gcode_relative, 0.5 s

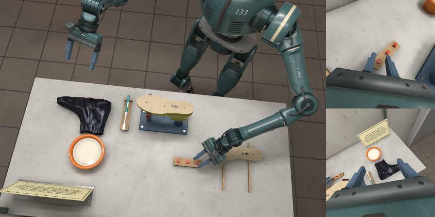R 626 -328 400, 70 12 -71, 17 -98 0, 90. L 601 241 58, 64 -32 -70, -44 -90 0, 28. Base. Camera 927 213 1346, -32 -18 -93, -57 82 4

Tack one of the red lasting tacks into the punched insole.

T2 G91 G1 X-0.6 Y0.9 Z-24.7 A-0.4 B0.3 C0.0 S28.4
